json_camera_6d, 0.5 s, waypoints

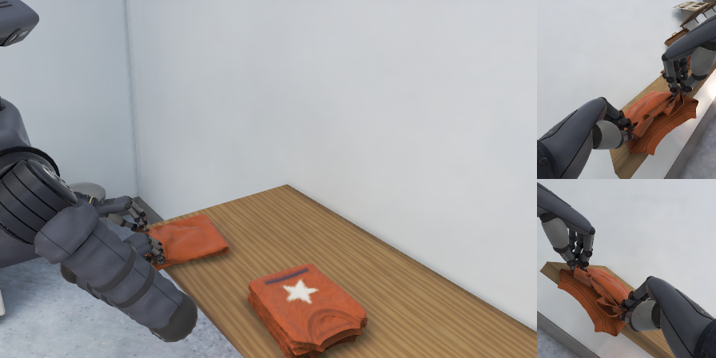R -304 206 1254, 41 50 77, 55 -80 23, 0, tips 13 42 124, 22 51 126, 4 53 126, -13 47 121, -27 49 109. L -367 142 1365, 61 68 40, -78 59 19, 0, tips 15 -43 125, 22 -56 127, 3 -51 125, -13 -47 122, -28 -49 109. Base. Camera 769, 6 -90 -43
{"right": {"position": [-0.304, 0.206, 1.254], "rotation": [-0.728, -0.331, 0.600, 0.552, -0.803, 0.225], "gripper": 0.000, "thumb": [0.013, 0.042, 0.124], "index": [0.022, 0.051, 0.126], "middle": [0.004, 0.053, 0.126], "ring": [-0.013, 0.047, 0.121], "little": [-0.027, 0.049, 0.109]}, "left": {"position": [-0.367, 0.142, 1.365], "rotation": [0.107, 0.431, -0.896, -0.783, 0.592, 0.192], "gripper": 0.000, "thumb": [0.015, -0.043, 0.125], "index": [0.022, -0.056, 0.127], "middle": [0.003, -0.051, 0.125], "ring": [-0.013, -0.047, 0.122], "little": [-0.028, -0.049, 0.109]}, "base": [0.000, 0.000, 0.000]}

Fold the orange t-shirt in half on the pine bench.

{"right": {"position": [-0.304, 0.207, 1.255], "rotation": [-0.727, -0.333, 0.601, 0.551, -0.804, 0.222], "gripper": 0.000, "thumb": [0.019, 0.073, 0.108], "index": [0.020, 0.033, 0.117], "middle": [0.005, 0.043, 0.121], "ring": [-0.013, 0.047, 0.122], "little": [-0.027, 0.050, 0.109]}, "left": {"position": [-0.368, 0.145, 1.366], "rotation": [0.111, 0.431, -0.895, -0.780, 0.596, 0.190], "gripper": 0.000, "thumb": [0.020, -0.078, 0.107], "index": [0.019, -0.033, 0.117], "middle": [0.004, -0.041, 0.120], "ring": [-0.013, -0.047, 0.122], "little": [-0.028, -0.048, 0.109]}, "base": [0.000, 0.000, 0.000]}
